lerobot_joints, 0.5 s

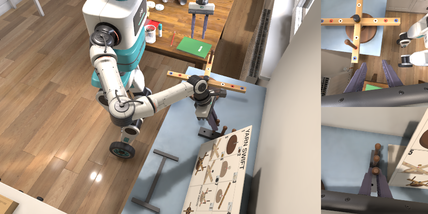R joints 75 60 -80 104 -121 72 57, 568 -329 927, 46 -8 -88, -17 -99 0, 13. L joints 68 56 -53 117 -84 92 -25, 410 174 1014, 5 -36 -93, -99 -12 -1, 48. Torso joints 384. Base. Camera 437 -902 1810, -12 57 -81, 98 22 1
{"right_j1.pos": 74.8, "right_j2.pos": 59.8, "right_j3.pos": -80.2, "right_j4.pos": 103.6, "right_j5.pos": -121.3, "right_j6.pos": 72.3, "right_j7.pos": 57.0, "right_grip.pos": 11, "left_j1.pos": 67.5, "left_j2.pos": 55.9, "left_j3.pos": -53.3, "left_j4.pos": 117.1, "left_j5.pos": -84.3, "left_j6.pos": 92.1, "left_j7.pos": -24.8, "left_grip.pos": 37, "t1.pos": 383.8, "forward.pos": 0.0, "left.pos": 0.0, "turn_left.pos": 0.0}

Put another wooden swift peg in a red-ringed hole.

{"right_j1.pos": 81.3, "right_j2.pos": 58.0, "right_j3.pos": -76.0, "right_j4.pos": 110.4, "right_j5.pos": -116.5, "right_j6.pos": 84.3, "right_j7.pos": 61.2, "right_grip.pos": 0, "left_j1.pos": 67.5, "left_j2.pos": 55.9, "left_j3.pos": -53.3, "left_j4.pos": 117.1, "left_j5.pos": -84.3, "left_j6.pos": 92.1, "left_j7.pos": -24.8, "left_grip.pos": 37, "t1.pos": 383.8, "forward.pos": -0.1, "left.pos": 0.0, "turn_left.pos": 0.0}
